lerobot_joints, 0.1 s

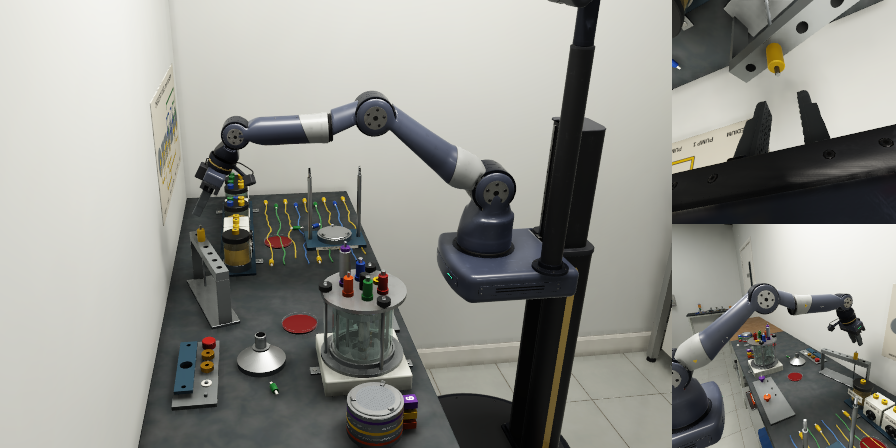R joints 3 63 30 -1 60 2, 809 -47 1091, 47 -5 -88, 9 100 0, 30. Torso joints 582. Base. Camera 673 1534 1713, -12 -91 -39, -99 13 0
{"j1.pos": 3.3, "j2.pos": 62.5, "j3.pos": 29.6, "j4.pos": -1.2, "j5.pos": 59.7, "j6.pos": 2.2, "grip.pos": 27, "t1.pos": 582.1, "forward.pos": 0.0, "left.pos": 0.0, "turn_left.pos": 0.0}

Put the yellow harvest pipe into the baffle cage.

{"j1.pos": 3.3, "j2.pos": 62.8, "j3.pos": 30.6, "j4.pos": -1.2, "j5.pos": 58.5, "j6.pos": 2.2, "grip.pos": 27, "t1.pos": 582.0, "forward.pos": 0.0, "left.pos": 0.1, "turn_left.pos": 0.0}
